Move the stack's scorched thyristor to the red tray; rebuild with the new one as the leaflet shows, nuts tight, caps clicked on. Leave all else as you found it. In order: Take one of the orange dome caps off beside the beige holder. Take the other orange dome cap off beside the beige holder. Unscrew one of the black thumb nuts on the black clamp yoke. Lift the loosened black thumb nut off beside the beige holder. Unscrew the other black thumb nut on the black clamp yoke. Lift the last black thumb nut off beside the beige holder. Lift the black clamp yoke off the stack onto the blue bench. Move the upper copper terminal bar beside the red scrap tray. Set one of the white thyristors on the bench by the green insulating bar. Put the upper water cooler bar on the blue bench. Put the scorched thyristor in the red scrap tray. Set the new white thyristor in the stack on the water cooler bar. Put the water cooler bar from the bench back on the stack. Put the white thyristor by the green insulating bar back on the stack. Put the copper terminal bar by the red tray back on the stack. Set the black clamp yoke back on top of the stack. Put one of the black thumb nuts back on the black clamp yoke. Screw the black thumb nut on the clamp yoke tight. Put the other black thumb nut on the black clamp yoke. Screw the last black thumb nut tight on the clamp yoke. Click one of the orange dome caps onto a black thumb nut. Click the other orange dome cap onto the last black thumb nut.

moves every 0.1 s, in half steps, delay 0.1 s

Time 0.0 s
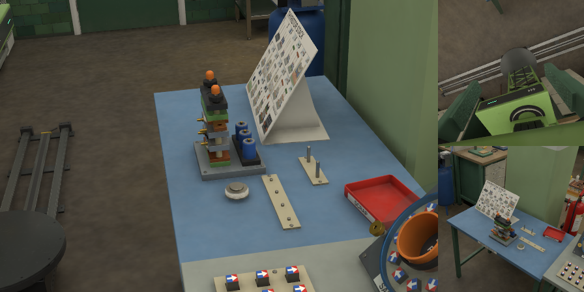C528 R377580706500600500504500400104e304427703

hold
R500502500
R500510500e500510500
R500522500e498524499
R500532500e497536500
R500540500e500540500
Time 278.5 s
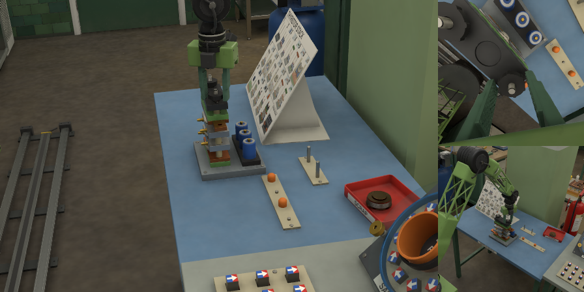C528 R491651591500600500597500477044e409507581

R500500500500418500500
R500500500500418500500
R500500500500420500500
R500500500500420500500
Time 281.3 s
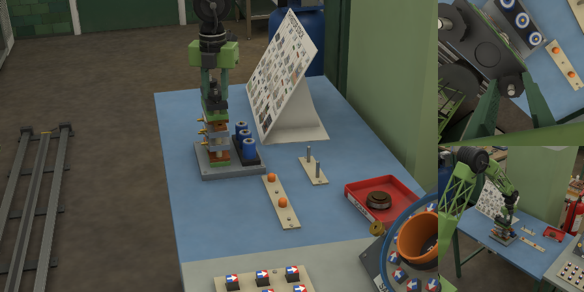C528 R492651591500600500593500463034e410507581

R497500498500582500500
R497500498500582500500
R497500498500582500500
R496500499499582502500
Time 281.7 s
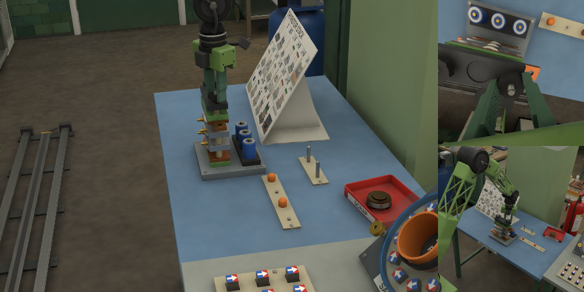C528 R492651591500600500555500416034e410507581

R496500499499582502500
R496500499500580500500
R496500499500580500500
R496500499499582502500
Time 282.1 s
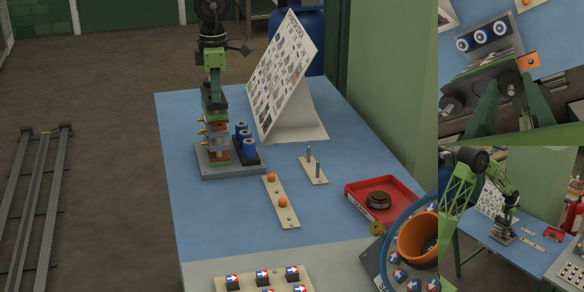C528 R492651591500600500497500400034e410507581

R496500499500582500500
R497500500500582500500
R496500502500582503500
R496500502502580501500
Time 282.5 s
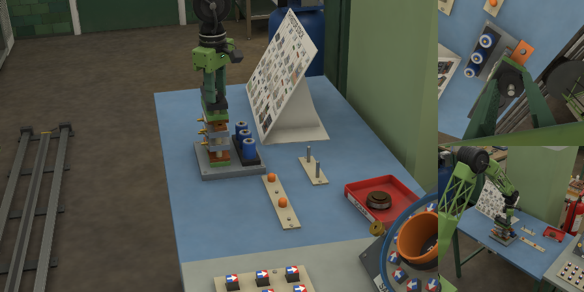C528 R492651591500600500433500426034e410507581

R496500502500580500500
R497500500502582501500
R498500503502582501500
R498500503500582500500
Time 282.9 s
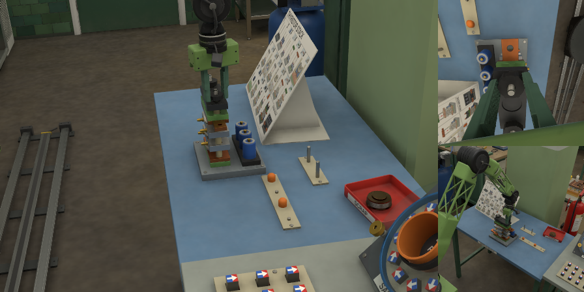C528 R492651591500600500402500478034e410507581

R498500503500582500500
R499500502500580500500
R499500502500580500500
R499500502500582500500
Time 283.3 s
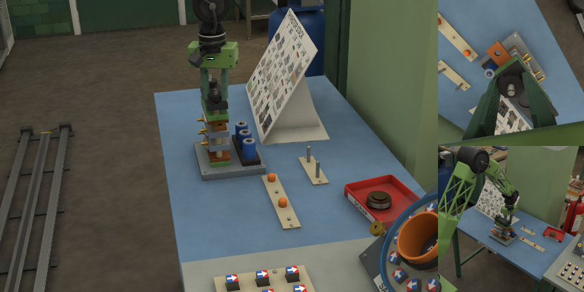C528 R491651591500600500405500531034e409507581

R500500503500582500500
R500500503500582500500
R500500503500582500500
R500500503500570500500
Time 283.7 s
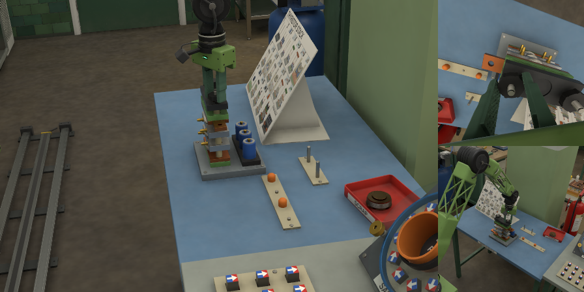C528 R491651591500600500440500580034e409507581

R502500501500540500500
hold
hold
R502500501500492500510
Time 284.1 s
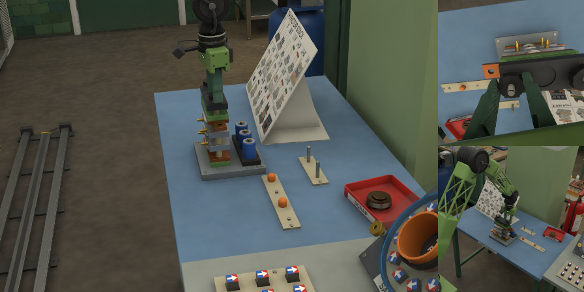C528 R491652591500600500470500595034e410507581

R502500501500480500500
R499500502500454500500
R499500502500430500500
R500500500500420500500
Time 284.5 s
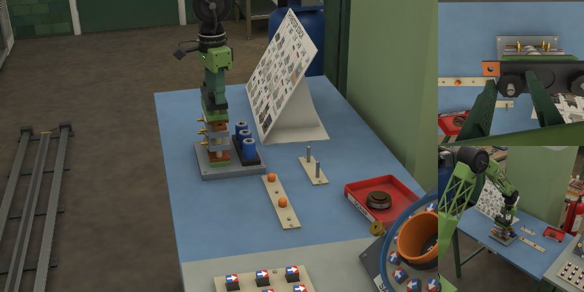C528 R491652591500600500454500589045e410507581

R500500500500418500500
R500500500500418500500
R500500500500418500500
R500500500502418501500
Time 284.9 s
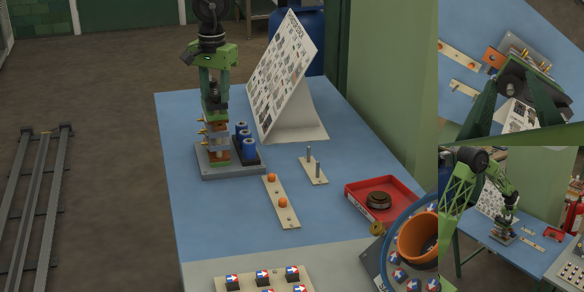C528 R491652591500600500408500539045e409507581

R500498500500420500500
R500500500500420500500
R500500500500418500500
R501500498500418500500
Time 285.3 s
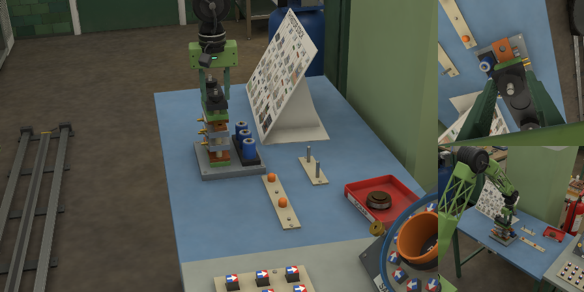C528 R491651591500600500402500479045e410507581

R500500500500420500500
R500500500500420500500
R500500500500418500500
R498500499500418500500
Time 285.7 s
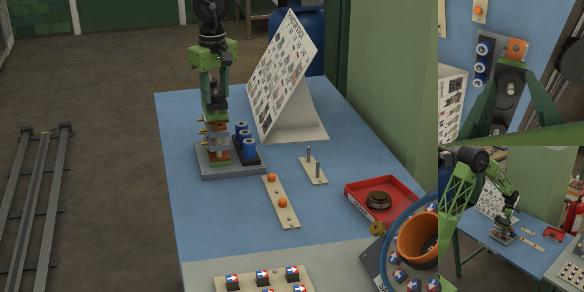C528 R491651591500600500427500432045e410507581

R500500500500418500500
R500500500500418500500
R500500500500420500500
R500500500500420500500
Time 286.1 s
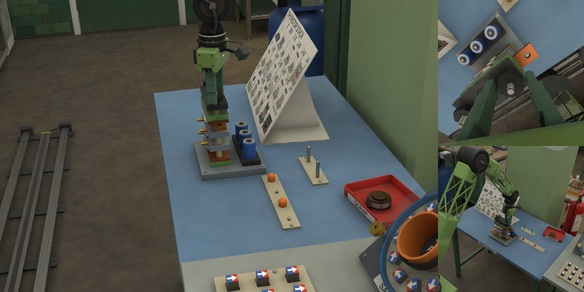C528 R491651591500600500480500402045e410507581

R500500500500418500500
R500500500500418500500
R500500500500420500500
R500500500500420500500
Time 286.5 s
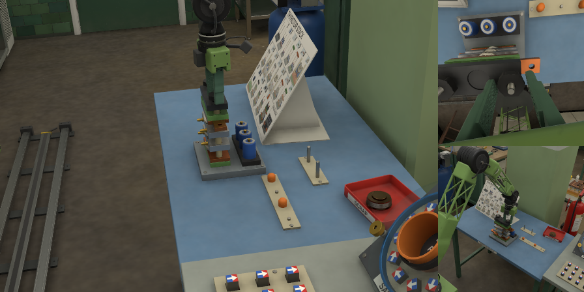C528 R491651591500600500547500412045e410507581

R500500500500418500500
R500500500500418500500
R500500500500418500500
R500500500500420500500
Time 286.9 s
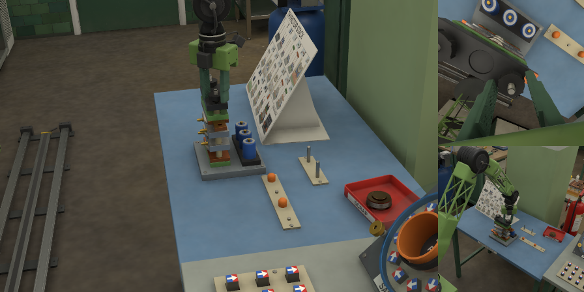C528 R491651591500600500586500449045e410507581

R500500500500420500500
R500500500500418500500
R500500500500418500500
R500500500500420500500
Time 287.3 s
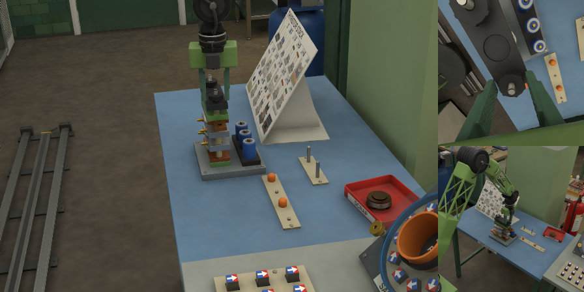C528 R491651591500600500599500516045e410507581

R500500500500420500500
R500500500500418500500
R500500500500418500500
R500500500501418498500
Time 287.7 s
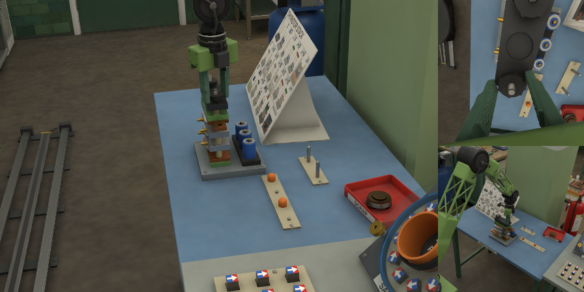C528 R491651591500600500577500564045e410507581

R500500500501418498500
R500500500500420500500
R500500500500430500500
R500500500500460500500
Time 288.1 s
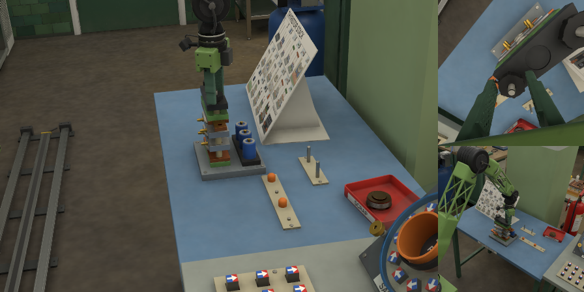C528 R491651591500600500519500598045e409507581

R500500500
hold
R500500500500500500500
hold
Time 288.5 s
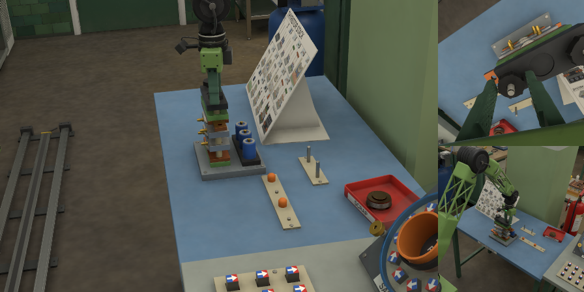C528 R491651591500600500508500600045e409507581

hold
R500500500500508500460
R500500500500520500460
R500500500500544500460
R500500500500568500464
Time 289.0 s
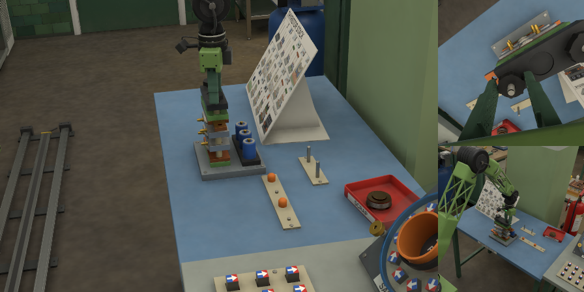C528 R491651591500600500519500598036e409507581

R500500500500580500500
R500500500500582500500
R500500500500582500500
R500500500500582500500
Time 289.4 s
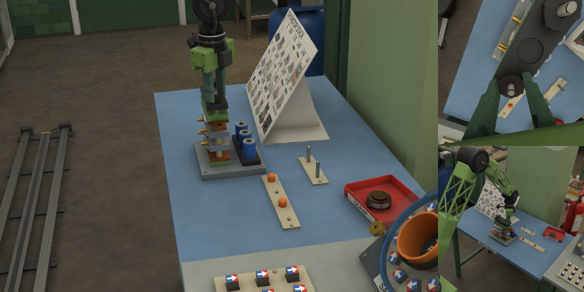C528 R491651591500600500565500576035e409507581

R498500499500582500500
R498500499500580500500
R498500499500580500500
R498500499500582500500
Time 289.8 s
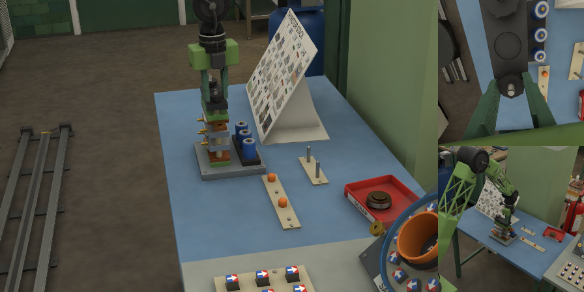C528 R491652591500600500597500524035e410507581

R498500499500582500500
R498500499500582500500
R498500499500582500500
R498500499500582500500
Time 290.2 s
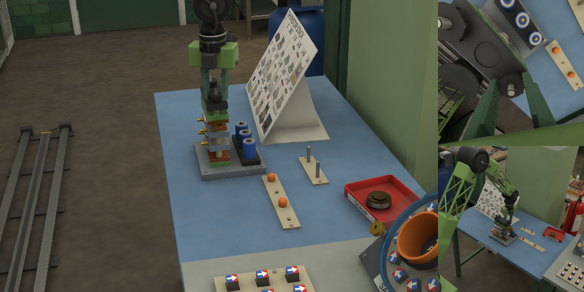C528 R492652591500600500590500456035e410507581

R498500499500582500500
R498500499500580500500
R497500498500580500500
R496500499500582500500
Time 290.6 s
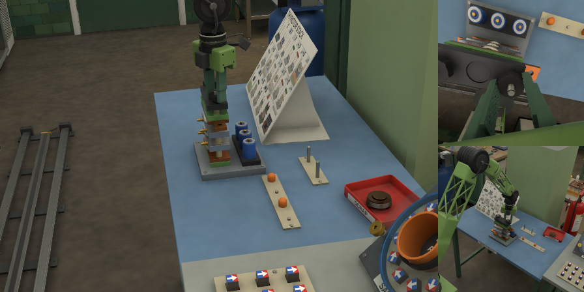C528 R492652591500600500555500417035e410507581

R497500500500582500500
R497500500500582500500
R497500500500582500500
R497500500500582500500
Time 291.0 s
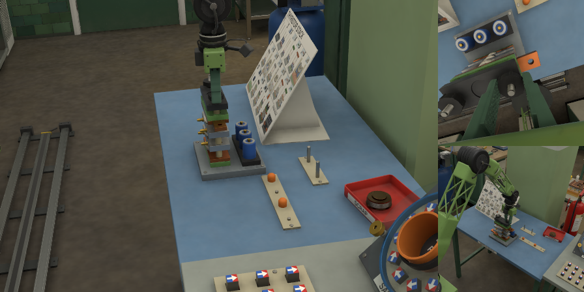C528 R492652591500600500496500400035e410507581

R497500500500582500500
R497500500500580500500
R497500500500580500500
R497500500500582500500
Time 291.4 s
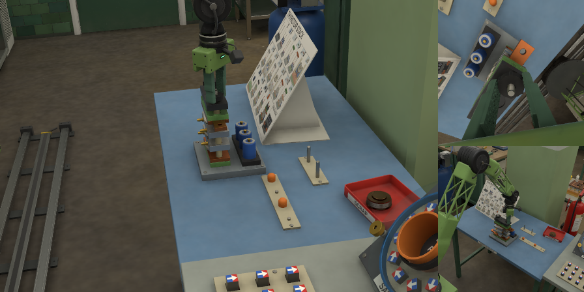C528 R492652591500600500439500420035e410507581

R497500500500582500500
R497500500500582500500
R499500502500582500500
R499500502500582500500
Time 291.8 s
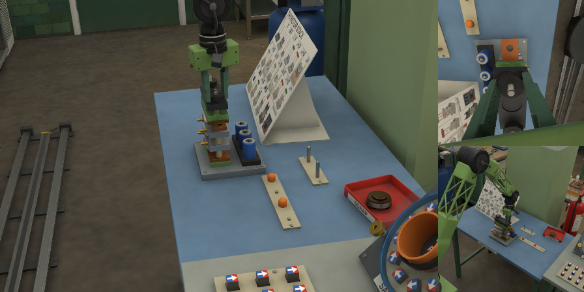C528 R492652591500600500403500478035e410507581

R499500502500580500500
R499500502500580500500
R499500502500582500500
R499500502500582500500
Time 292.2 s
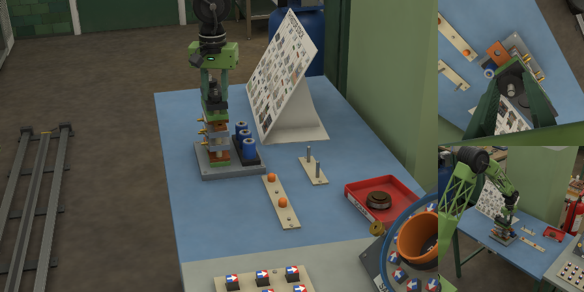C528 R491652591500600500407500538035e410507581

R499500502500582500500
R499500502500582500500
R499500502500582500500
R499500502500570500500
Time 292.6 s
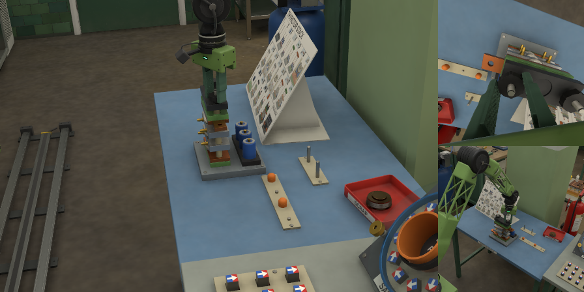C528 R491652591500600500440500580035e410507581

R500500500500540500500
hold
hold
R500500500500492500510
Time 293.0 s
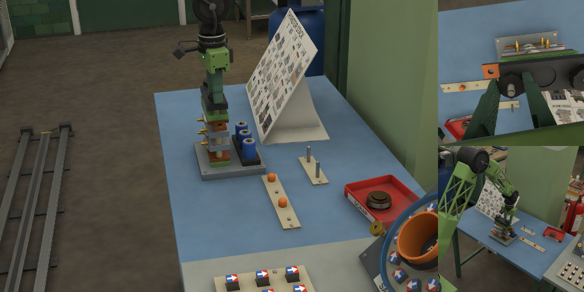C528 R491652591500600500470500595035e410507581

R500500500500480500509
R500500500500456500500
R500500500500432500500
R500500500500420500500
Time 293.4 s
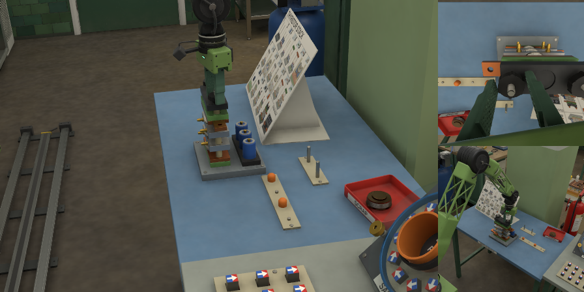C528 R491652591500600500454500589044e410507581

R500500500500418500500
R500500500500418500500
R500500500500418500500
R500500500500418500500
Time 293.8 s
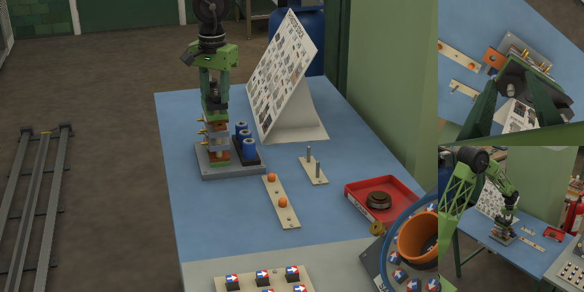C528 R491652591500600500408500539044e410507581

R499500502500420500500
R499500502500420500500
R500500500500418500500
R501500498500418500500
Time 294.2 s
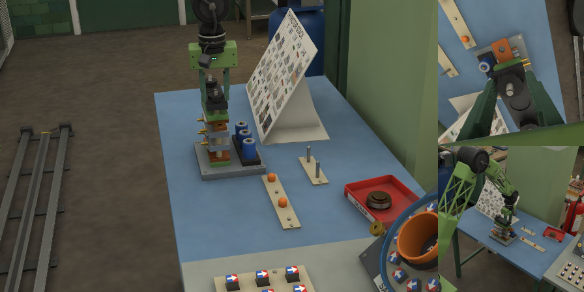C528 R491652591500600500401500487044e410507581

R500500500500420500500
R500500500500420500500
R500500500500418500500
R500500500500418500500
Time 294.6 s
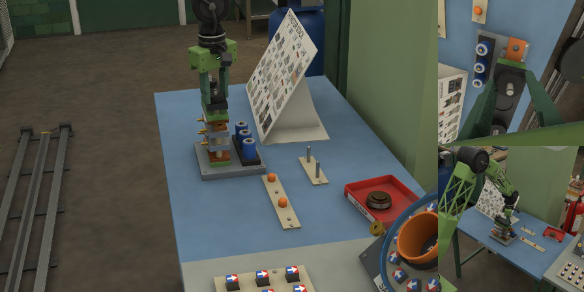C528 R491652591500600500432500426044e410507581

R500500500500418500500
R500500500500418500500
R500500500499420502500
R500500500499420502500
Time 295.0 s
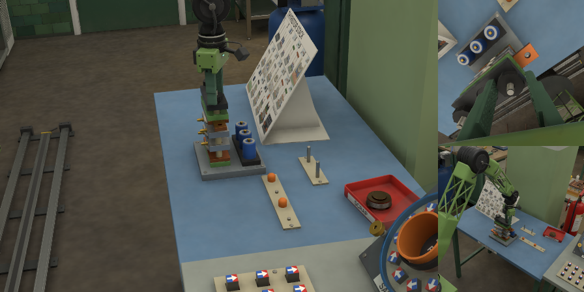C528 R491652591500600500488500401044e410507581

R500500500500418500500
R500500500500418500500
R500500500500420500500
R502500501500420500500
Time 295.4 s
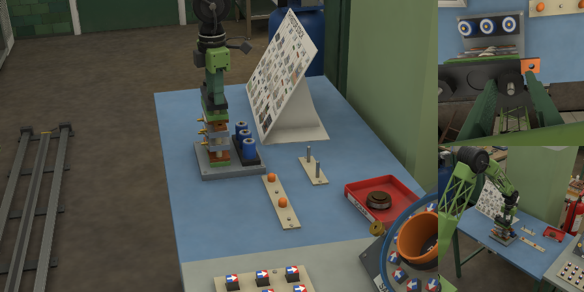C528 R491652591500600500540500409044e410507581

R500500500500418500500
R500500500500418500500
R500500500500418500500
R500500500500420500500
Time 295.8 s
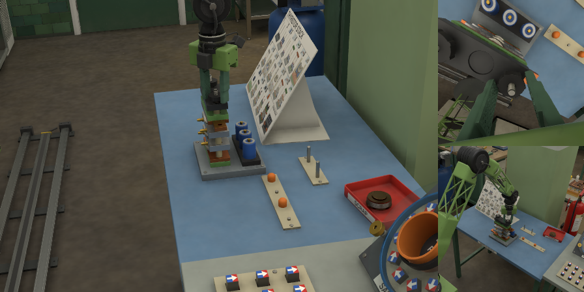C528 R491652591500600500590500455044e410507581

R500500500500420500500
R500500500500418500500
R500500500500418500500
R500500500500418500500
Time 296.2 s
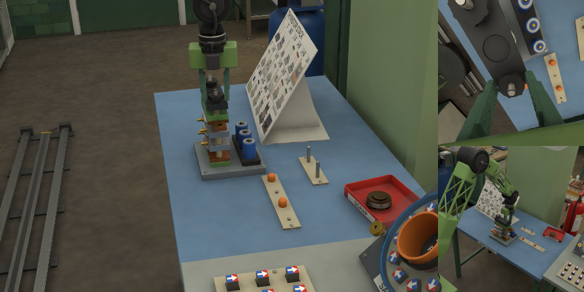C528 R491652591500600500599500515044e410507581

R500500500500420500500
R500500500500420500500
R500500500500418500500
R500500500500418500500
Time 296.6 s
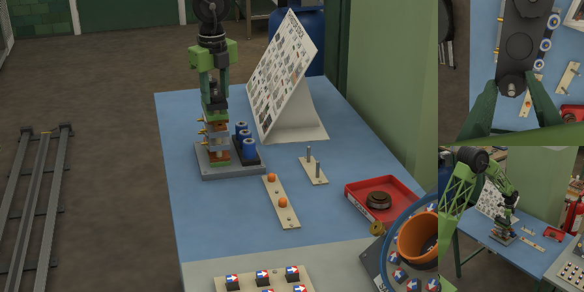C528 R491652591500600500577500564044e410507581

R500500500500420500500
R500500500500420500500
R500500500500428500500
R500500500500458500500
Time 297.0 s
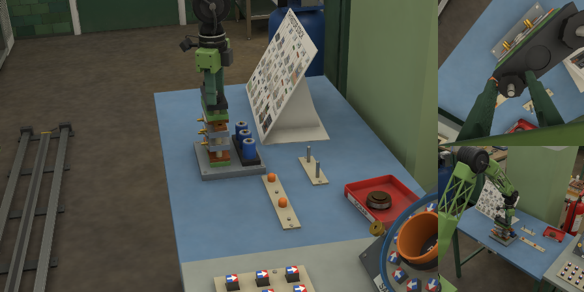C528 R491652591500600500519500598044e410507581

hold
hold
R500500500500508500460
R500500500500520500460
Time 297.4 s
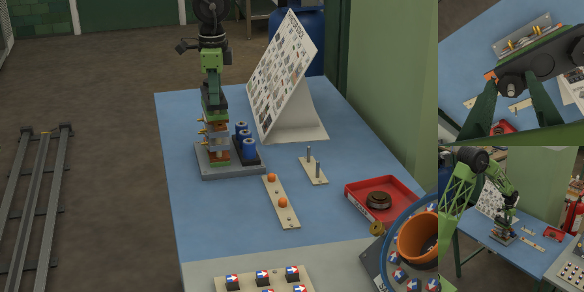C528 R491652591500600500508500600044e410507581

R500500500500546500460
R500500500500570500464
R500500500500580500500
R500500500500582500500
